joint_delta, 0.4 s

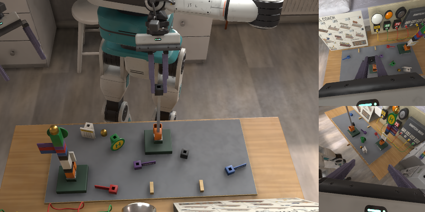R joints 78 90 -67 122 112 -68 -29, 406 -279 292, 29 49 -82, 86 -50 0, 128. L joints 115 43 -95 137 77 -97 109, 417 181 321, 56 17 -81, 29 -96 0, 25. Torso joints 388. Base. Camera 1122 341 1148, -61 -14 -78, -23 97 1

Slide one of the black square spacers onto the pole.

R500500500500500500499500 L468494474514453508526492 B500500500
